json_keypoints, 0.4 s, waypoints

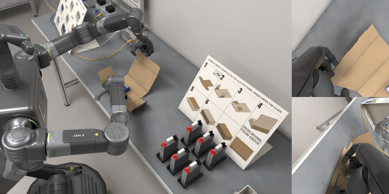R 383 175 4, 23 12 -96, -43 90 1, 35, tips 15 12 111, 15 81 112, 6 44 74, -10 40 66, -22 39 59. L 556 286 143, -40 -7 -91, -90 -17 40, 35, tips 15 -12 111, 15 -81 112, 6 -44 75, -10 -41 66, -21 -40 59. Base. Camera 324 -851 1055, 15 67 -72, 97 -23 0
{"right": {"points": [355.6, 160.2, 119.8, 395.4, 150.0, 3.7, 371.5, 200.0, 4.3], "thumb": [15.3, 11.9, 110.8], "index": [15.4, 81.1, 112.1], "middle": [6.4, 43.6, 74.0], "ring": [-9.9, 40.2, 65.9], "little": [-21.6, 38.9, 59.5]}, "left": {"points": [603.9, 294.1, 253.2, 531.3, 281.4, 154.6, 580.9, 290.6, 132.3], "thumb": [15.1, -12.3, 111.3], "index": [14.9, -80.7, 112.2], "middle": [6.3, -44.1, 74.8], "ring": [-9.8, -40.7, 65.8], "little": [-21.2, -39.6, 59.1]}, "base": [0.0, 0.0, 0.000]}

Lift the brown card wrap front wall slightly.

{"right": {"points": [356.0, 159.9, 111.5, 396.4, 146.9, -4.4, 371.3, 199.4, -4.4], "thumb": [17.1, 10.4, 112.6], "index": [16.0, 84.5, 113.7], "middle": [6.4, 43.7, 74.1], "ring": [-9.9, 40.2, 66.1], "little": [-21.4, 39.0, 59.2]}, "left": {"points": [608.8, 296.1, 263.1, 536.7, 283.5, 164.2, 585.7, 292.5, 142.3], "thumb": [15.0, -12.2, 111.3], "index": [15.2, -80.4, 111.6], "middle": [6.3, -43.1, 74.8], "ring": [-9.8, -40.8, 65.1], "little": [-20.9, -39.6, 59.2]}, "base": [0.1, -0.2, 0.000]}
